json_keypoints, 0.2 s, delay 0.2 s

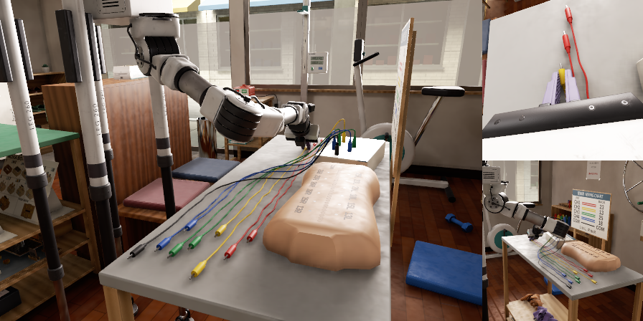R 589 379 796, 0 74 -68, 100 -1 -1, 10. Base. Camera 847 -860 1130, -37 88 -30, 92 38 -3
{"arm": {"points": [588.2, 290.3, 876.7, 573.4, 378.9, 795.7, 603.8, 378.6, 795.5]}, "base": [0.0, 0.0, 0.000]}

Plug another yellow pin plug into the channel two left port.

{"arm": {"points": [596.4, 315.0, 974.6, 587.3, 375.3, 870.8, 607.2, 376.6, 871.7]}, "base": [-0.2, -0.1, 0.000]}
